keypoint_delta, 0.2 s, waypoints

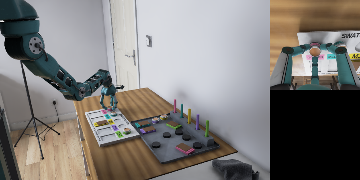R -190 575 1369, 0 100 0, -19 0 -98, 37, tips 0 -26 152, 23 13 152, -24 14 152. Base. Camera 618, -2 32 95, 100 6 0

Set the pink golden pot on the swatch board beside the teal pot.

R500507500497499485502499515t500507498i492495497m509494497 B501500500
